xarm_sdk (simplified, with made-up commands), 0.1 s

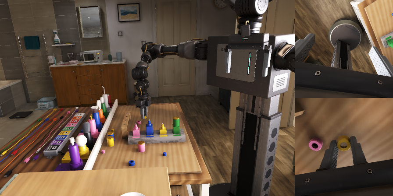R 376 -476 43, 0 0 -100, -92 -40 0, 26. L 380 219 433, 0 0 -100, 23 -97 0, 110. Base. Camera 1038 647 580, -50 -81 -30, -84 54 -5
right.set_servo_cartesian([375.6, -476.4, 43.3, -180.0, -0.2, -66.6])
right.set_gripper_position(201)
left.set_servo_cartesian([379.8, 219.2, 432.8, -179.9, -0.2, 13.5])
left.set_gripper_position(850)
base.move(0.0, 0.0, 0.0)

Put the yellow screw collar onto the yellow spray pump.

right.set_servo_cartesian([385.7, -425.5, 67.1, -179.9, -0.1, -60.4])
right.set_gripper_position(4)
left.set_servo_cartesian([379.8, 219.9, 432.6, -179.9, -0.2, 13.5])
base.move(0.1, 0.0, 0.0)
